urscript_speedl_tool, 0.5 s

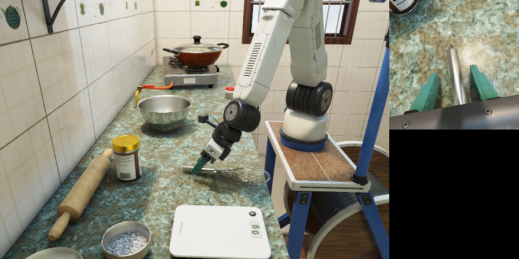R 11 486 822, -54 82 18, 33 0 95, 52. Camera 516, 0 40 92, 100 0 0

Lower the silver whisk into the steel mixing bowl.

speedl(in_tool([-0.011, 0.000, 0.015, -0.01, 0.00, 0.01]), a=5)
rq_move(135)
